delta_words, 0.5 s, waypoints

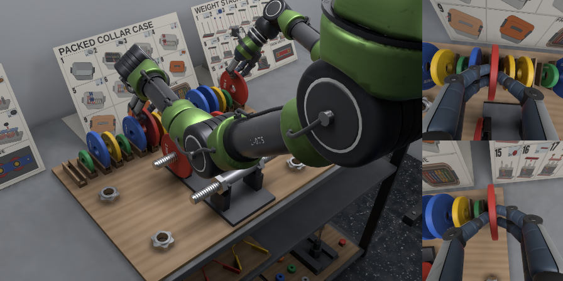R 108 741 1266, -24 93 28, 76 0 65, 5, tips 0 -11 145, 12 11 146, -12 11 146. L -153 741 1043, -24 93 28, 76 0 65, 6, tips 0 13 145, 12 -10 147, -12 -10 146. Base. Camera 870, 2 62 78, 100 -4 0

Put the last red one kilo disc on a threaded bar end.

R right 11 up 45 near 22 tipaway 0 close 5t500524486i500480491m500481491 L right 10 up 71 near 22 tipaway 0 close 6t500475485i500520489m500520490 B500500500
